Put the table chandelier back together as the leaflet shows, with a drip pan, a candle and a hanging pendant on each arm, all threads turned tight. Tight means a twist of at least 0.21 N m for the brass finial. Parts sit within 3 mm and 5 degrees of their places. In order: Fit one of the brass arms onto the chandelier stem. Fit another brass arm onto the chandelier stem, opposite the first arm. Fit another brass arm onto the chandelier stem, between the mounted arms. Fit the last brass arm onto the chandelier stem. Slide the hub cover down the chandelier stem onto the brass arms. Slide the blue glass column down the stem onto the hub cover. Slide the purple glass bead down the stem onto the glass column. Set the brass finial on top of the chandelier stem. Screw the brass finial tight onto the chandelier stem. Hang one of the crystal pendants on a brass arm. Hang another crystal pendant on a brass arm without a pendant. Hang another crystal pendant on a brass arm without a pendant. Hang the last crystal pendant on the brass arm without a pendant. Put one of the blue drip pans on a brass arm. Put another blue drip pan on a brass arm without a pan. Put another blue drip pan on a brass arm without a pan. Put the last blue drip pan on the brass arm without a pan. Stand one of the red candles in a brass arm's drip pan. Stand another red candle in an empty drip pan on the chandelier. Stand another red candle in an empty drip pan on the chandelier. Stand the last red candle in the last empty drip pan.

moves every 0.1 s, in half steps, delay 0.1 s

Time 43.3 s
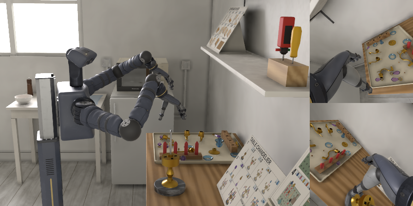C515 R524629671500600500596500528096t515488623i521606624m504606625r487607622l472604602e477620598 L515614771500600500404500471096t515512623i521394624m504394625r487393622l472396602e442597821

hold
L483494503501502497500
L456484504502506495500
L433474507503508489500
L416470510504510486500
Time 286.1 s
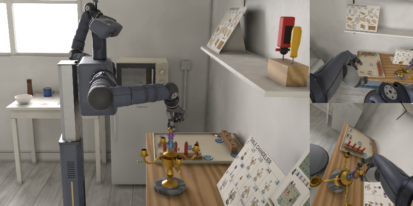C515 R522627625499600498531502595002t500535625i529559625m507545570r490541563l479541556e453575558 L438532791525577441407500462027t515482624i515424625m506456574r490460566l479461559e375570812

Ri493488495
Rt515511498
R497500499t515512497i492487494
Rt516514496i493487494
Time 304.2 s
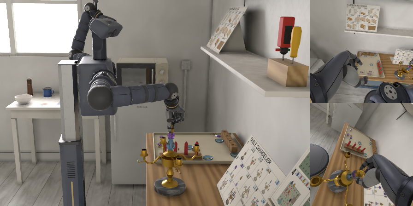C515 R521627625499600498531502595015t515526624i516568625m506543574r490540566l478539559e452575558 L438532791525577441407500462027t515482624i515424625m506456574r490460566l479461559e375571812

Ri500494500
Ri500496500
Rt500506499i500494498r500500499
Rt501513497i502488496m500500497r500500497l501501498
Rt502518495i503483494
Rm500500497r500500497l501501497
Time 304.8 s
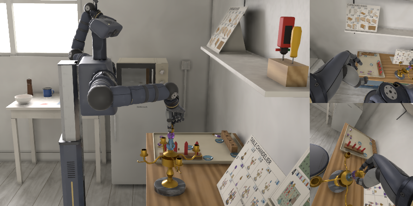C515 R522627625499600498531502595012t515527624i516565625m506544573r490540564l479539558e452575558 L438532791525577440407500462027t515482624i515424625m506456574r490460566l479461559e375571812

Ri502483494m500500497r500500497
Rt501516496m500500497r500500497l500500498
Rm500500497r500500497l500500498
Rm500500497r500500497l500500498
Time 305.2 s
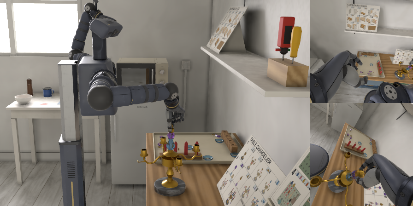C515 R522627625499600498531502595012t515527624i516564625m506544569r490540561l479540555e452575558 L438532791525577440407500462027t515482624i515424625m506456574r490460566l479461559e375571812

hold
Rm500500497r500501497l500501498
hold
Rm500500497l500501498
hold
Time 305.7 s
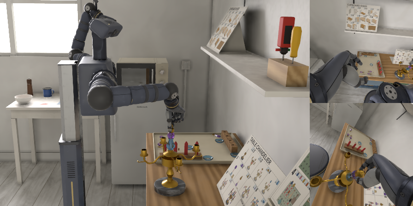C515 R521627625499600498531502595012t515527624i516564625m506544565r490541557l479541552e452575558 L438532791525577440407500462027t515482624i515424625m506456574r490460566l479461559e375571812

Rm500501498r499501499l500501499
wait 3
Rt501514496i502487496m500500501r500500501l500500501
Rt500499500i500501500m500500502r500499502
Rt499495500i501505500m500500503l500499502
Rt494496500i505503500r500499502
Rt488500500i511499500m500500502r500500502l501499502
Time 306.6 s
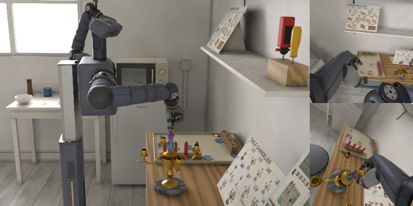C515 R521627625499600498531502595015t515526624i516567625m506545564r490541558l478542552e452575558 L438532791525577441407500462027t515482624i515424625m506456574r490460566l479461559e375571812

Rt485506500i514494500m500499502r500500502
Rt487508500i512493500r500500502l501500502
Rt497510500i504491499m500500502
Rt507514499i496487497r500500501
